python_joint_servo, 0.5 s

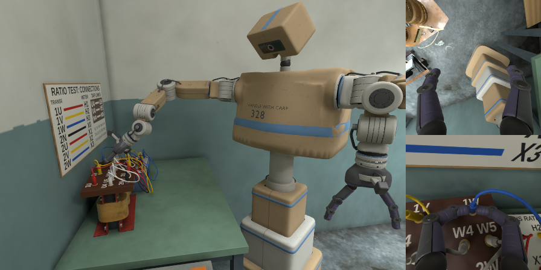R joints 100 56 -125 87 -46 -42 -115, 537 -568 197, 58 -53 -63, -66 -75 3, 6, tips 0 -13 131, 0 11 132. L joints 103 60 -105 142 -83 0 -71, 251 331 182, 0 0 -100, 47 -88 0, 126, tips 0 75 146, 0 -74 147. Torso joints 532. Base. Camera 880 400 531, -69 -69 -23, -70 71 -3
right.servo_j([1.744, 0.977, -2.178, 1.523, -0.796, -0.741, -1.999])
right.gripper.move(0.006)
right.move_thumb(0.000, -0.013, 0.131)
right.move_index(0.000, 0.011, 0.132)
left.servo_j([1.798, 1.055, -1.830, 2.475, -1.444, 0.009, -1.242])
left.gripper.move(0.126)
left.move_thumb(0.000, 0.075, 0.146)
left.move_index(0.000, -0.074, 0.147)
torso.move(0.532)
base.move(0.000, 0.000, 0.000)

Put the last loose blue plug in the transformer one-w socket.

right.servo_j([1.708, 0.967, -2.192, 1.500, -0.732, -0.753, -2.012])
right.gripper.move(0.000)
right.move_thumb(0.000, 0.006, 0.118)
right.move_index(0.000, -0.018, 0.110)
left.servo_j([1.797, 1.051, -1.830, 2.469, -1.443, 0.010, -1.245])
